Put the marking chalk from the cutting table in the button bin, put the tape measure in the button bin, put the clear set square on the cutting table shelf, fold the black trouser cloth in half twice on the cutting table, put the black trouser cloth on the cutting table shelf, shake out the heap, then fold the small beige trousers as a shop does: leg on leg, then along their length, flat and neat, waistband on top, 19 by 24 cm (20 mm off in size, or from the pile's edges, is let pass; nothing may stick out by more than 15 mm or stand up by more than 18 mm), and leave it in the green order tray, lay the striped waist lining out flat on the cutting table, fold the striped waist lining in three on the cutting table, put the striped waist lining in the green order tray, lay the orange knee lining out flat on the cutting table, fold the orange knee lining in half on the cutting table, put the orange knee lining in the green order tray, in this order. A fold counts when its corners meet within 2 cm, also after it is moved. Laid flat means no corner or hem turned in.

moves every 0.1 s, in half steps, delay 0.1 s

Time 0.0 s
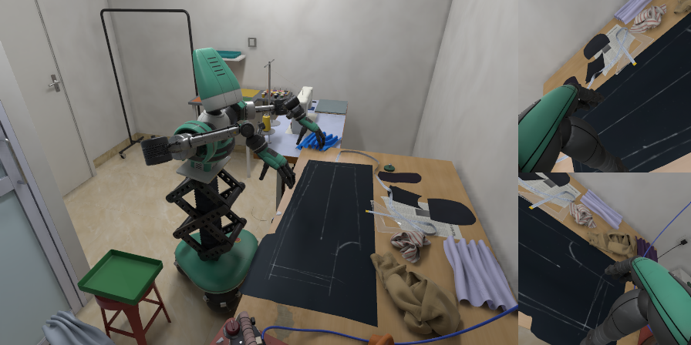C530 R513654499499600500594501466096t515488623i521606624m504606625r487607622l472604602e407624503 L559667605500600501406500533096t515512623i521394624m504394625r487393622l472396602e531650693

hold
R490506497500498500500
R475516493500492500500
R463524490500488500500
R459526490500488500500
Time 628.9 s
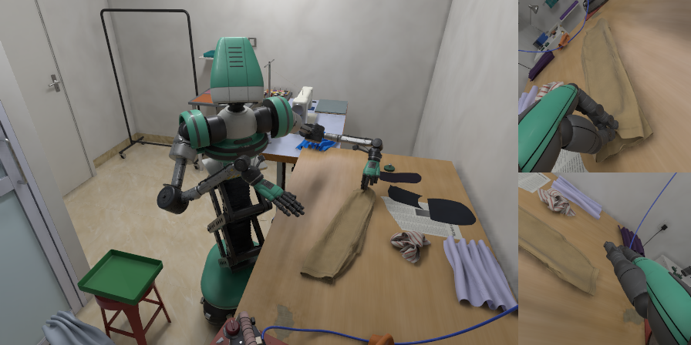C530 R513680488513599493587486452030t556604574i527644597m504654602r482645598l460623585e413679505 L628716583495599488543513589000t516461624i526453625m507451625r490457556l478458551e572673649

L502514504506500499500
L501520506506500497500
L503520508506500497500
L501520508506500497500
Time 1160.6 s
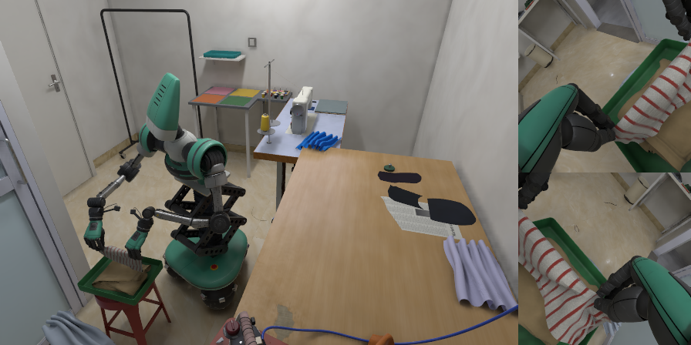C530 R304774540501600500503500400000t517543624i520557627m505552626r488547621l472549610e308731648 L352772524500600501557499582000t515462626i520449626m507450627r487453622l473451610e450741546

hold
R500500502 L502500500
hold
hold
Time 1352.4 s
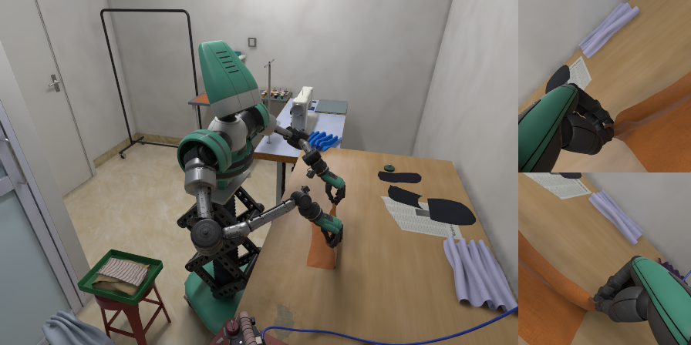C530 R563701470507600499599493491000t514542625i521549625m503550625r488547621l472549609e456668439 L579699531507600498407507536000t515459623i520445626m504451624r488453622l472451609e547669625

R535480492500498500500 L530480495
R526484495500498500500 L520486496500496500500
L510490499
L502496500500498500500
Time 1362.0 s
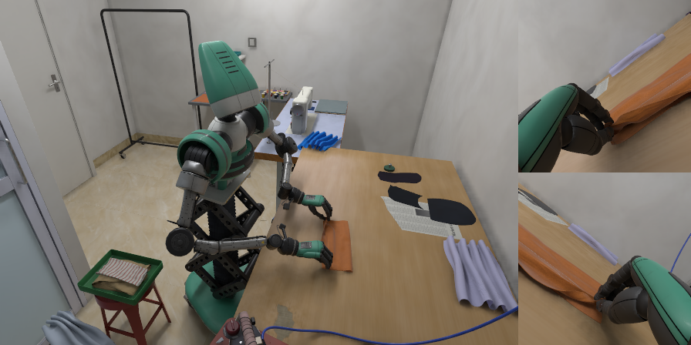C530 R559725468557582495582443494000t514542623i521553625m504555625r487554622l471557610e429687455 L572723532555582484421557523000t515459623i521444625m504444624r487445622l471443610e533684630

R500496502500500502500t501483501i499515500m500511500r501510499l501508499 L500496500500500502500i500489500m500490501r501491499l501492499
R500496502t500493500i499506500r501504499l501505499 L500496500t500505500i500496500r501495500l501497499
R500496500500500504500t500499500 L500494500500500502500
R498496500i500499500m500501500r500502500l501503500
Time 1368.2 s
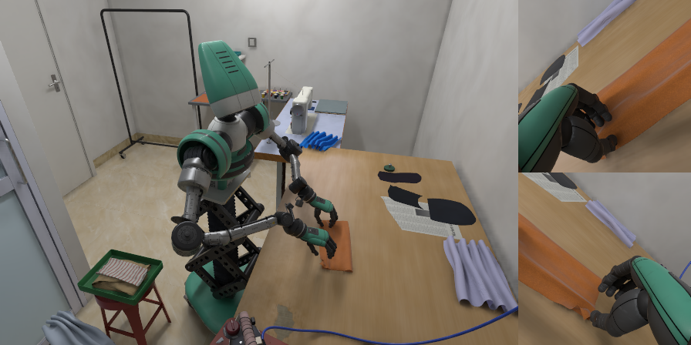C530 R555714468525597498597475492030t515524625i521568626m504569625r488570622l473572610e440670439 L571726524517598496405518526020t515471624i521435625m504435625r488435622l472432609e538684619

L510500499t500499500i500501500m500501500r500505500l500505500
L508500499t501494499i500503499m500502499r500506500l500506500
L506500499t501489498i500506499m500503499
Lm500503499
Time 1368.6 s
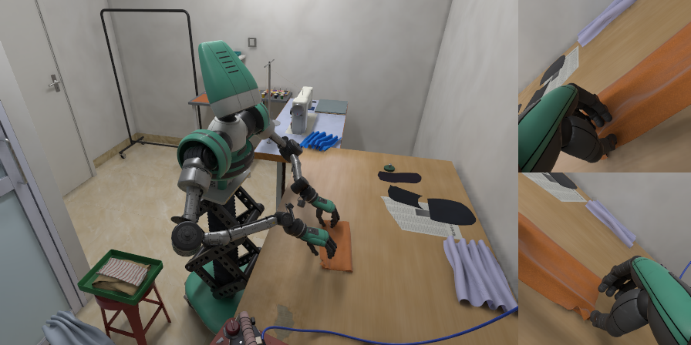C530 R555714468525597498597475492030t515524625i521568626m504569625r488570622l473572610e440670439 L573726524517598496405518526016t516468623i521437625m504436625r488439622l472437609e538683619

Lt500495499r500501500l500502500
Lt500501500r500502500l500502500
Lt499503501i500499500l500503500
Lt499504501i500493501m500494501r500496499l501495500
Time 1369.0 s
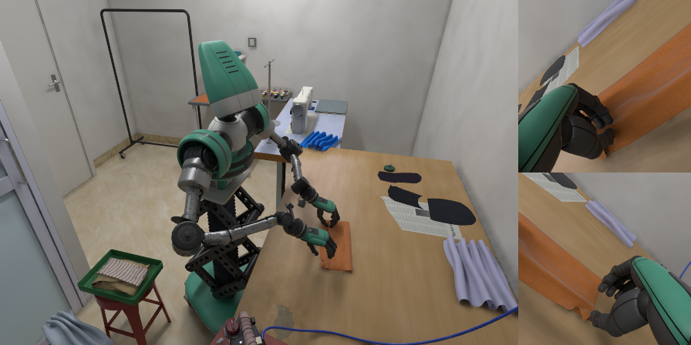C530 R555714468525597498597475492030t515524625i521568626m504569625r488570622l473572610e440670439 L573726524517598495405518526007t516462622i521441624m504439624r488441622l472440609e538683619

Li499494501m500495500r501496499l500492501
Li499491502m500494501r501493501
Li499491502m500493501r501491502l500492500
Li500491501m500493501r500491502l501492500
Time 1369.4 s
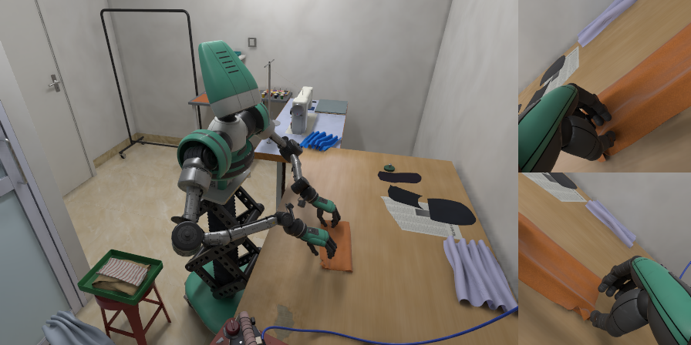C530 R555714468525597498597475492030t515524625i521568626m504569625r488570622l473572610e440670439 L573726524517598495405518526017t515465623i520432626m504433625r488436622l472432610e538683619

Li500493500m500493500r500493501l501491500
Li500494500m500493500r500493500l502494500
Li500493500m500493500r500493500l502495500
Li500493500m500493501r500493500l502496500
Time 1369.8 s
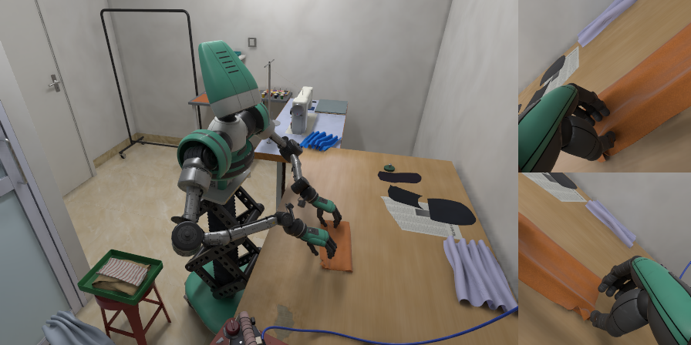C530 R555714468525597498597475492030t515524625i521568626m504569625r488570622l473572610e440670439 L573726524517598495405518526026t515465623i520424626m504425625r489427623l473423610e538683619

Li501493499m500493500r499493500l501496500
Li501493499m500493500r499493500l500496500
Li501493499m500493499r499493499l499496499
Li500494499m500493499r500494499l499496499
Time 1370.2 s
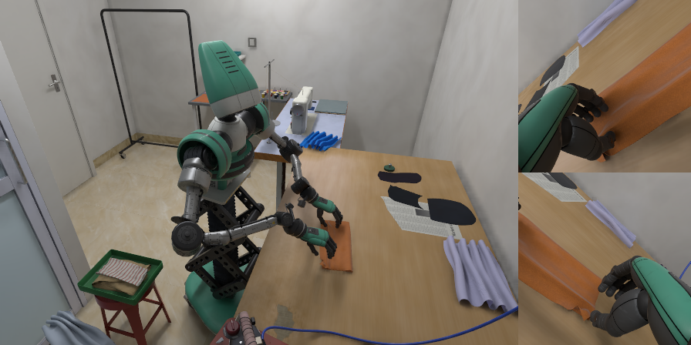C530 R555714468525597498597475492030t515524625i521568626m504569625r488570622l473572610e440670439 L573726524517598495405518526034t515465623i521415626m504416626r488418623l475418610e538683619

L500498500i500496500r500494499l499496499
L500494500m500497500r500494499l500499500
L500488500
L500480500r500498500l500500501
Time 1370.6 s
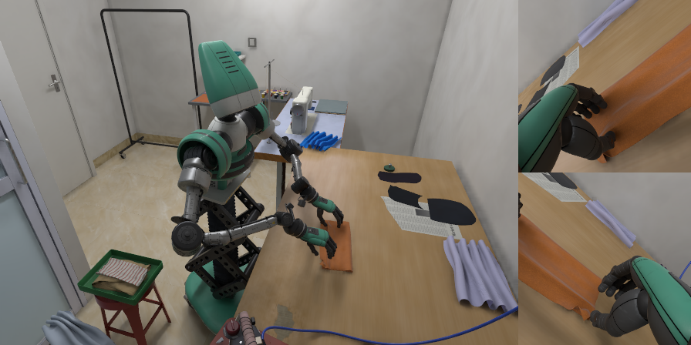C530 R555714468525597498597475492030t515524625i521568626m504569625r488570622l473572610e440670439 L573725524517598495405518526041t515465623i521409626m504409625r488410622l474414609e538683619

L500474500l500499500
L500472500l499497500
L500474500l499495499
L500478500l499496499e510490499
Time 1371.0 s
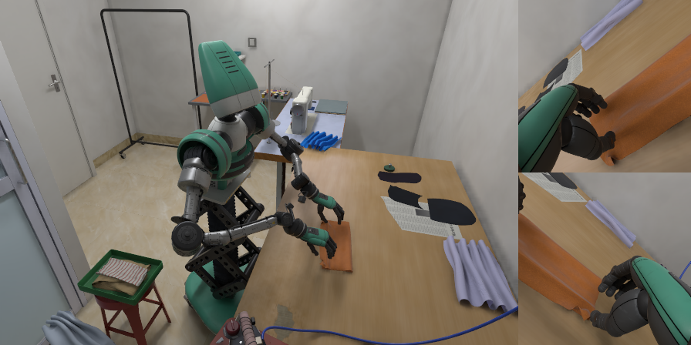C530 R555714468525597498597475492030t515524625i521568626m504569625r488570622l473572610e440670439 L573720524517598495405518526041t515465623i521409626m504409625r488409622l473412609e539682619

L500484500l499496499
L500490500
hold
hold
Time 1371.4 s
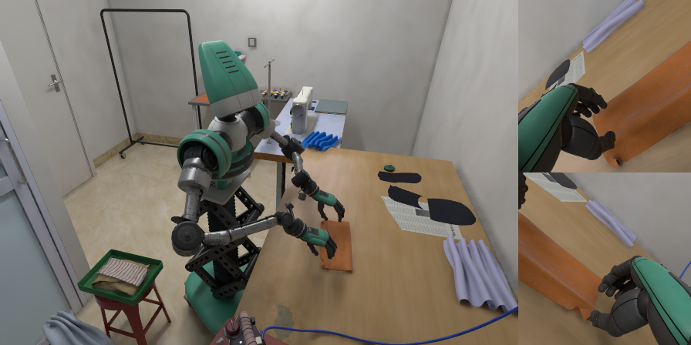C530 R555714468525597498597475492030t515524625i521568626m504569625r488570622l473572610e440670439 L573717524517598495405518526041t515465623i521409626m504409625r488409622l472408608e540681618

hold
Lt500503501i500509500m500508500r500509500l497501500
Li501509500m500506501r499509500l497506502
Li501509500m500506501r499509500l498507502
Li500507500m500506501r499507500l499509502
Li500507500m500507500r500507500
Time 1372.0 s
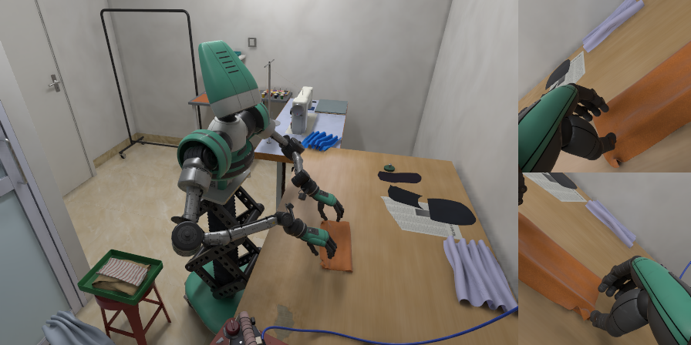C530 R555714468525597498597475492030t515524625i521568626m504569625r488570622l473572610e440670439 L573717524517598495405518526036t515468624i522418626m504415626r487417622l469412609e540681618

Li499506500m500507500r500507500l500505501
Li500506500m500507500r501506500l501504500
Li500506500m500507500r501506500l501504500
Li500506500m500507500r501506500
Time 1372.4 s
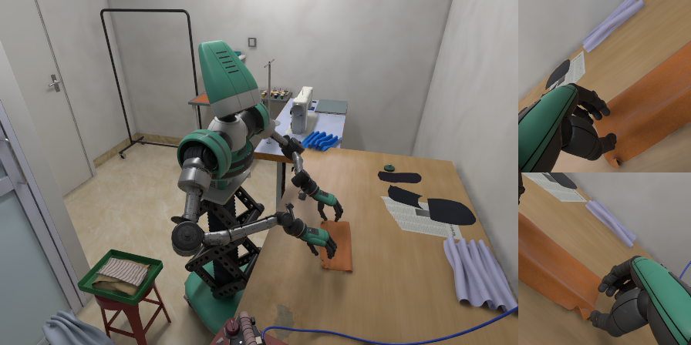C530 R555714468525597498597475492030t515524625i521568626m504569625r488570622l473572610e440670439 L573717524517598495405518526029t515468624i521426626m504423626r487426622l469420611e540681618

Li499505500m500507499r500505500l501503500
Ll501503500
Ll501503500
Ri500505500m500505500r500505500l500505500 Ll501502500
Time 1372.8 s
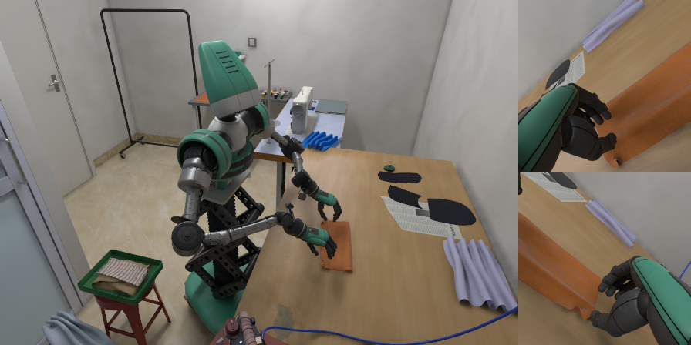C530 R555714468525597498597475492030t515524625i521568626m504569625r488570622l473572610e440670439 L573717524517598495405518526021t515468624i521432626m504432626r487432622l471424611e540681618

Ll501502500
Rm500504500
hold
hold
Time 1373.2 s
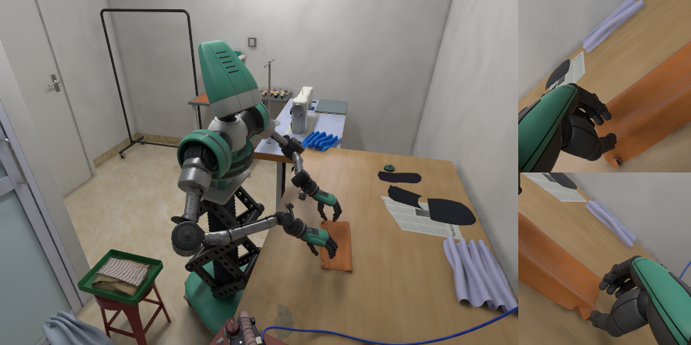C530 R555714468525597498597475492034t515524625i521573626m504574625r488575622l473577610e440670439 L573717524517598495405518526020t515468624i521433626m504433625r487432622l472428610e540681618

Ll500501499
hold
Ll500501499
Ll501503499
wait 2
R502502500 L498502500
R506508499 L496506500
R510514497 L496510500
R512516495 L494512499
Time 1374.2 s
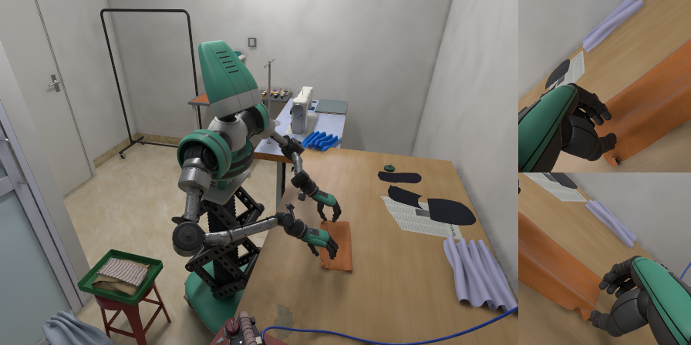C530 R556716468525597498597475493034t515524625i521573626m504574625r488575622l473577610e440670440 L573718524517598495405518526020t515468624i521433626m504433625r487432622l473430609e540681619

R512518495 L494512499
R514518497 L494512499
R514518497 L494512499
R512518495 L492512499
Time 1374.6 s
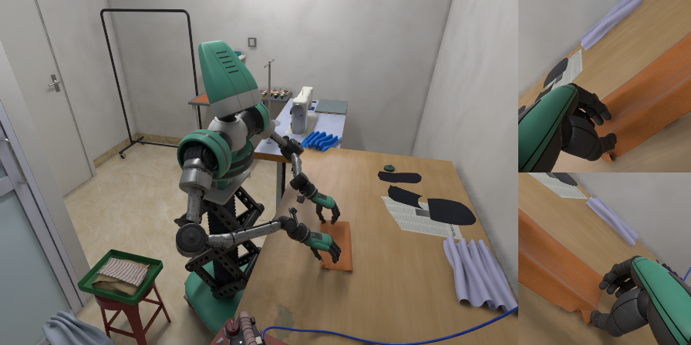C530 R559719467525597498597475493034t515524625i521573626m504574625r488575622l473577610e442673441 L572721524517598495405518526020t515468624i521433626m504433625r487432622l473430609e539682618

R512518495 L492512499
R512516495 L494512499
R512514497 L496510500
R508510499 L496506500
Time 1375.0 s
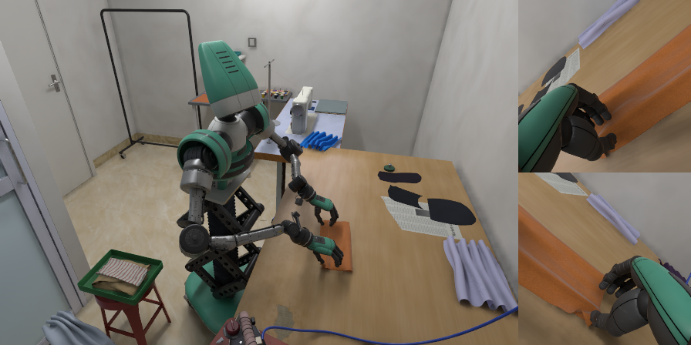C530 R561723466525597498597475493034t515524625i521573626m504574625r488575622l473577610e444675442 L570724523517598496405518526020t515468624i521433626m504433625r487432622l473430609e538683618

R504504500 L498504500
hold
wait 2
R500502498
R500504498
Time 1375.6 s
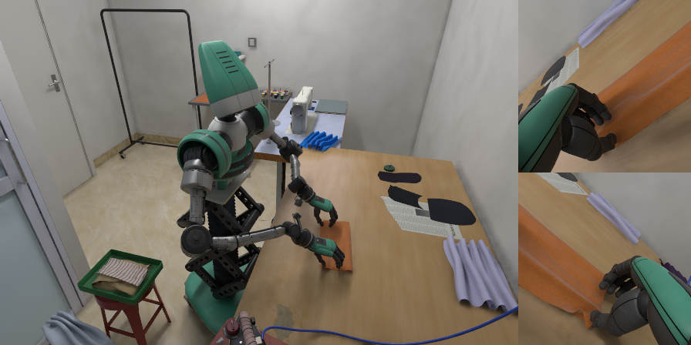C530 R562724466525597498597475493034t515524625i521573626m504574625r488575622l473577610e445676443 L570725524517598495405518526020t515468624i521433626m504433625r487432622l473430609e538684618

R502506498 L500500500
R502506496 L500502500
R502506496
R502508496 L500502500
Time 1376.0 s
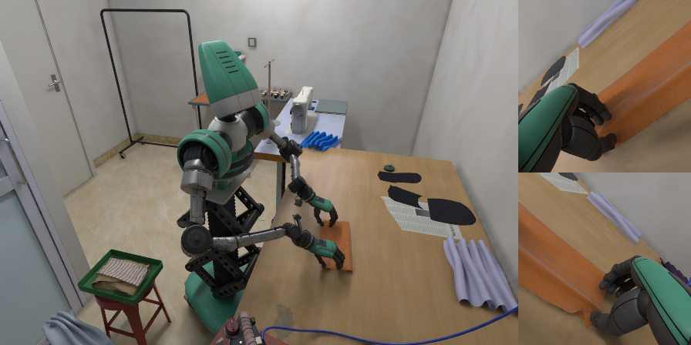C530 R562725465525597498597475493034t515524625i521573626m504574625r488575622l473577610e446676443 L570725524517598495405518526020t515468624i521433626m504433625r487432622l473430609e538684618

R502508496 L500502500
R502504498
hold
hold
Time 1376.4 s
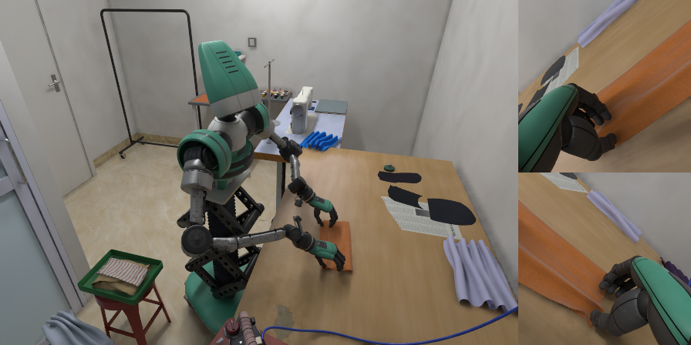C530 R563727465525597498597475493034t516525624i521573626m504574625r488575622l473577610e446676443 L570725524517598495405518526020t515468624i521433626m504433625r487432622l473430609e538684618

L500502500
R500504498 L500504500
L500504500
L500504500
hold
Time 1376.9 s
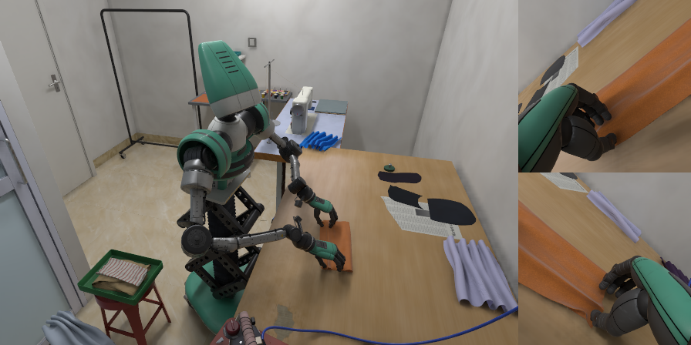C530 R563727465525597499597475493034t516525624i521573626m504574625r488575622l473577610e446676443 L570726524517598495405518526020t515468624i521433626m504433625r487432622l473430609e537684618

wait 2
L502500500
L504500500
L506500501
L508500501t500501501
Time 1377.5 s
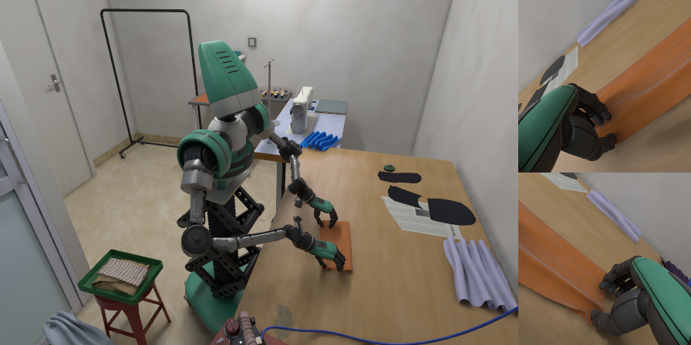C530 R563727465525597499597475493033t516525624i521573626m504574625r488575622l473577610e446676443 L570726524517598495405518526020t515468624i521433626m504433625r487432622l473430609e537684618

L510500501
L510500501
L510502503
L510502503t500499500
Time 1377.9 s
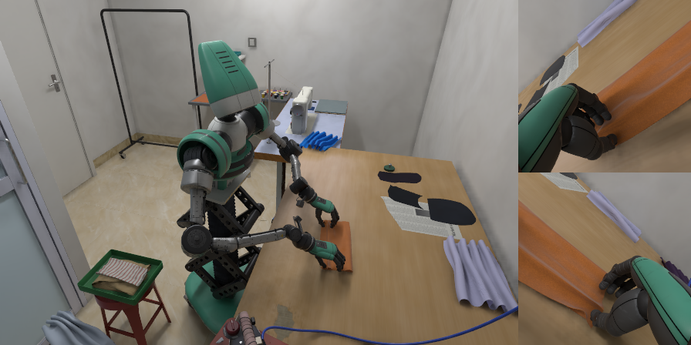C530 R563727465525597498597475493033t516525624i521573626m504574625r488575622l473577610e446676443 L572726524517598495405518526022t515469625i521433626m504433625r487432622l473430609e538684618

L510502501t499498499
Lt499497499
L504502500t499499499
hold
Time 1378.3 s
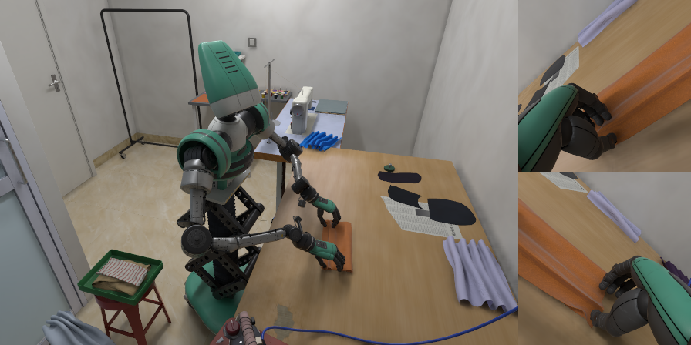C530 R563727465525597498597475493033t516525624i521573626m504574625r488575622l473577610e446676443 L574726524517598495405518526020t515467624i521433626m504433625r487432622l473430609e538683619

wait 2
R500498500 L500492500t500501500
R500490500 L500486500
R502480504 L502478500t500501501
R503472508500500502500 L504472502500500502500e512488501
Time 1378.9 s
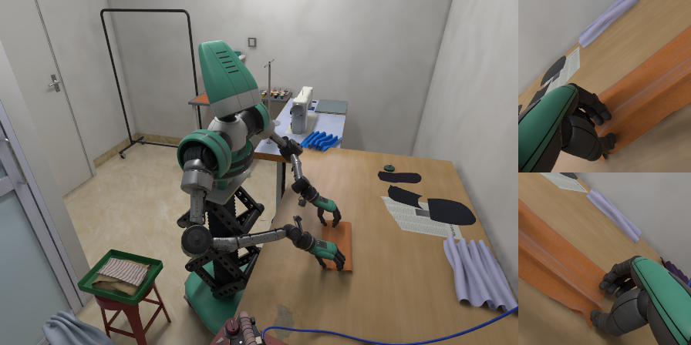C530 R563726465525597498597475492034t516525625i521573626m504574625r488575622l473577610e446676443 L574725524517598495405518526020t515468624i521433626m504433625r487432622l473430609e538683619

R505470512501500506500 L506468503
R508472515499500510500 L509470505502502504500
R508474517499500510500 L509470505
R508474517501500510500 L509472505500504504500
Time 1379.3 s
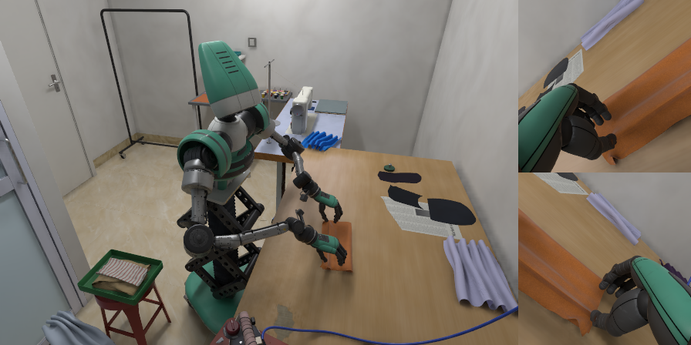C530 R564720467521598498598479492034t516525625i521573626m504574625r488575622l473577610e449675443 L575719525516599496405516526021t514469625i521433626m504433625r487432622l473430609e541681619

R505478514501500508500 L506476503
R505484510501500506500 L504482504
L502492502
hold
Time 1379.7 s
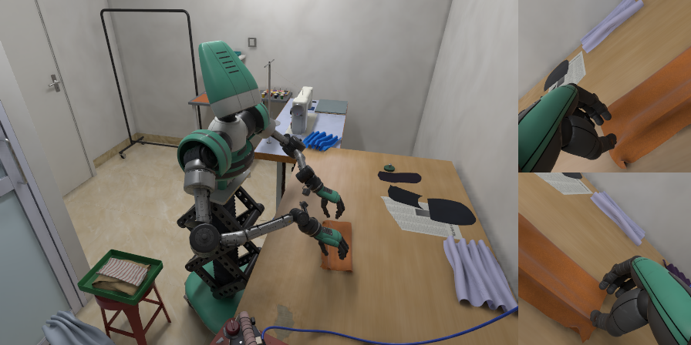C530 R565716470515599499599485492034t516525625i521573626m504574625r488575622l473577610e453675443 L576714525514599496405515528021t514469625i521433626m504433625r487432622l473430609e542679620

hold
hold
R508502501500498502500t499498500i500497500m500498500r500497500l500499500 L510502499502504502500t501505500
R518504500501498506500m500496500r500496500l500496500 L522504496503506506500t501508500i500497500m500497500r500497500l500497500
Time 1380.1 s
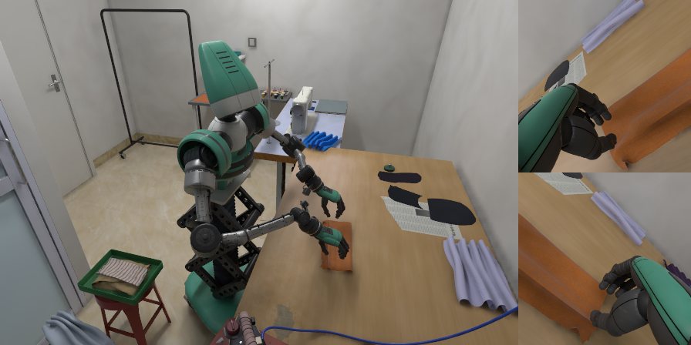C530 R565716470514599499599485492034t516525625i521573626m504574625r488575622l473577610e454675443 L577714525514599496405514528021t515469625i521433626m504433625r487432622l473430609e542679620

R530506501501494508500r500497500e539498506 L533506492503510508500
R538510502499492508500m500498500e547496509 L541510490503514508500
R542510502499492510500 L545510489503516508500
R542508502501492510500 L545510489503516510500
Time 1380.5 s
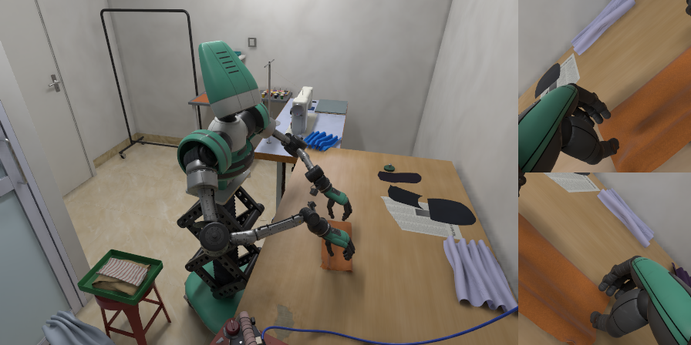C530 R572718470508600499600492497033t515523625i521570626m504570625r488571622l472573610e461675444 L584716524508600498407508536031t515476625i521430626m504430625r487429622l473428609e544677619

R540508502501492510500 L545510489503514510500
R540512502499494508500 L543512489503514508500
R532522501499496506500 L535520490503510506500
R522530500 L524530495500506504500e505496489
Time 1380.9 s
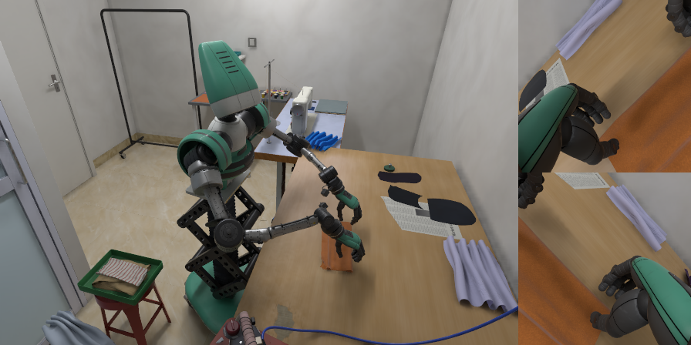C530 R580720470501600500600499502033t515523625i521570626m504570625r488571622l472573610e472674448 L593718521501600500411501546032t515476625i521430626m504430625r487429622l473428609e546674616

R514530499500498500500 L514530497500502500500
R508522499 L508522499
R504512500 L502512500
hold
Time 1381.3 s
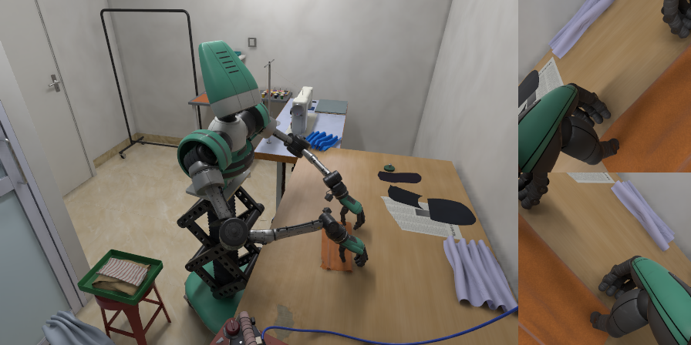C530 R583726470500600500600500503033t515523625i521570626m504570625r488571622l472573610e475675451 L596724521500600500412500548032t515476625i521430626m504430625r487429622l473428609e547674614

hold
hold
R498502500 L500502500
R498506500 L502506500
R500508500 L502508500
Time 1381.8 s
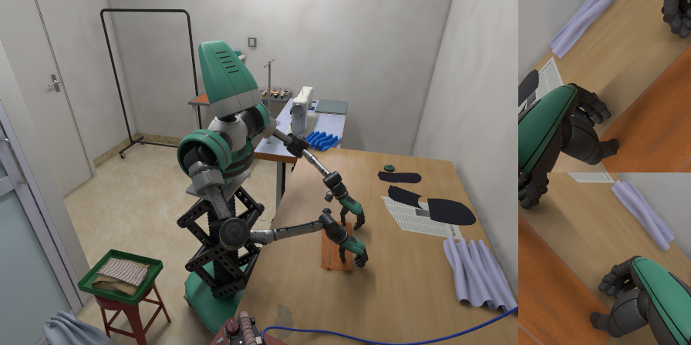C530 R583726470501600500600499503033t515523625i521570626m504570625r488571622l472573610e476676451 L596724521501600500412500547032t515476625i521430626m504430625r487429622l473428609e546675614

R500506500 L502508500
hold
R500500500
hold
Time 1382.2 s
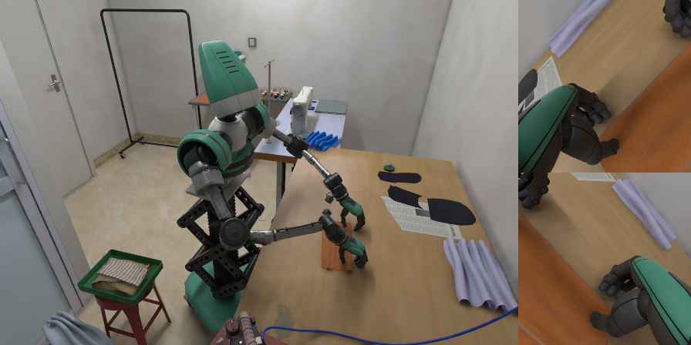C530 R583728470500600500600500503033t515523625i521570626m504570625r488571622l472573610e475676452 L597726521501600500412500547032t515476625i521430626m504430625r487429622l473428609e546675613

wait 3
R500502500 L498502500
hold
R498502500 L500502500
hold
hold
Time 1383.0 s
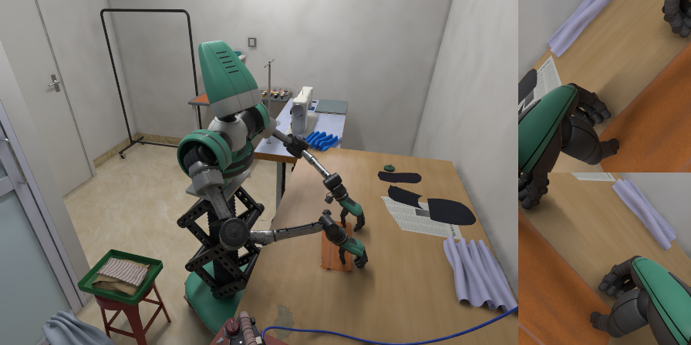C530 R583728470501600500600499503032t515523625i521570626m504570625r488571622l472573610e476676452 L596726521501600500412500547032t515476625i521430626m504430625r487429622l473428609e546675613

hold
R500502500 L500502500
R500504500t501500500
L498502500
hold
R500504500 L500502500t500501500
hold
Rt500503500i500497500m500498500r500497500l500498500 Lt500496500i500504500m500503500r500503500l500503500
R498504500t500505500i500494500m500496500r500495500l500496500 L498502500t500495500i500506500m500505500r500506500l500505500
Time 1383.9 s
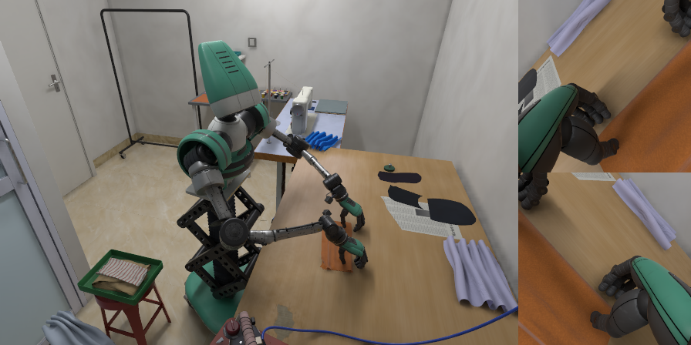C530 R583728470500600500600500503032t515523624i521570626m504570625r488571622l472573610e476676452 L596727521501600500412500547031t515476624i521430626m504430625r487429622l473428609e546675613

R494504501m500496500r500495500l500495500 L496500502t500495500i500506500m500505500l500505500
R494504499t500505500i500494500m500496500r500495500l500495500 L494500503t500495500i500506500m500505500r500506500l500505500
R494502499t500505500i500494500m500496500r500495500l500494500 L496500502t500495500i500506500m500505500r500506500l500505500
R494502499t500504500i500494500m500496500r500495500l500494500 L496500502t500496500i500506500m500505500r500506500l500505500
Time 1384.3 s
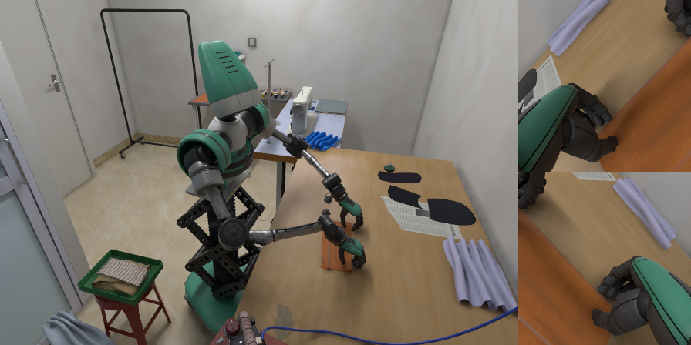C530 R582728470500600500600500503023t515527624i521564626m504566625r488566622l472568610e475676451 L595726521500600500412500547021t515471624i521436626m504435625r487435622l472433609e546676614

R494502499t500504500i500494500m500496500r500495500l500494500 L496500502t500495500i500507500m500505500r500506500l500505500
R494502499t500505500i500494500m500496500r500495500l500494500 L494500503t500495500i500507500m500505500r500506500l500504500
R492502501i500494500m500495500r500495500l500494500 L494500503t500495500i500507500m500506500r500506500l500504500
R492502501t500505500i500493500m500495500r500495500l500494500 L494500503t500494500i500508499m500506500r500506500l500505500
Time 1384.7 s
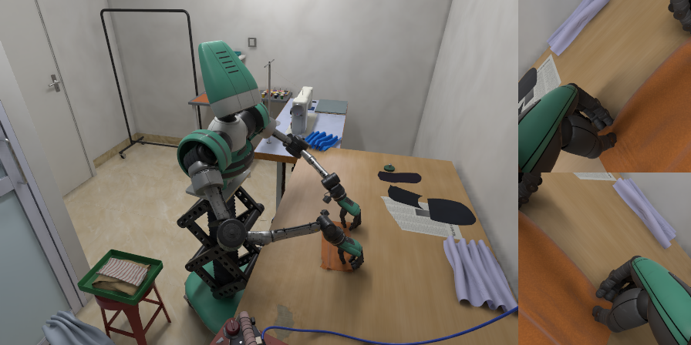C530 R581728470500600500600500503012t515532624i521557626m504562625r488560622l472560610e474676451 L594726522501600500412500547009t515466625i521444626m504441626r487443622l472439609e545676615

R494502499t500505500i500493499m500495500r500495500l500494500 L494500503t500494500i500508498m500506500r500506500
R494502499t500505500i500493498m500495500r500495500l501494500 L494500503t500494499m500506499r500506499l500505500
R494500499t500505500i500494498m500495500r500495500l501494499 L496500502t500493499m500506499l500505500
Rt500506500m500494500r500495500 L498500502t499492499m500506499l501505500
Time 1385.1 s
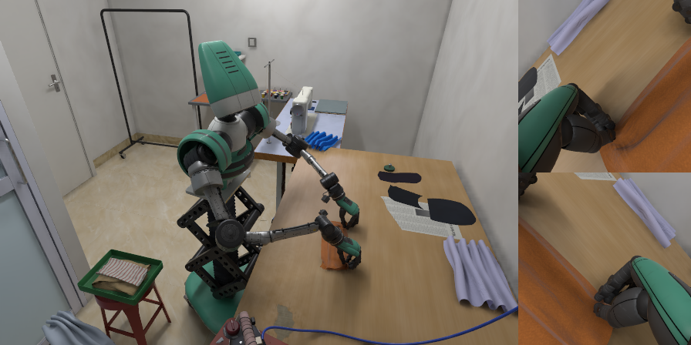C530 R579728470501600500600499503002t515537625i521551626m504556626r488553622l472553610e472676450 L593726522501600500412500547000t516462625i521450626m504447626r487450622l472444609e545676616

R498502500t500502499i500498499m500494499r500495500 Ll501505500
R498502500m500493499 Lt500492499
Rt500508498i499496499m500497498 Lt501488496i500505498m501505498
Rt501517495i499492497m500496497 Lt502480492i499510496m501507496
